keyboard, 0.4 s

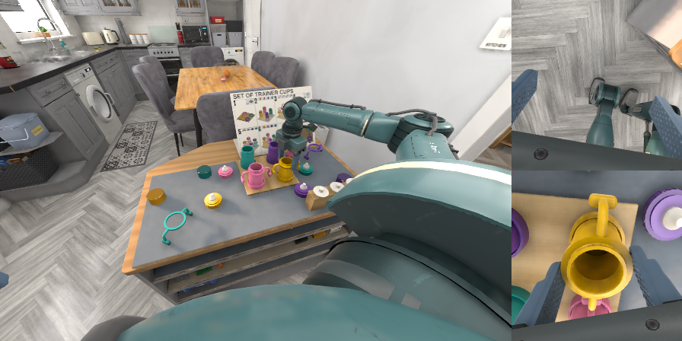R 122 412 521, 0 100 0, 58 0 -82, 63. L -460 314 49, 0 100 -1, 71 1 70, 110. Base. Head -38 41. Camera 512, 0 66 75, 100 0 0

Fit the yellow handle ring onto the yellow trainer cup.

R> f6 x12
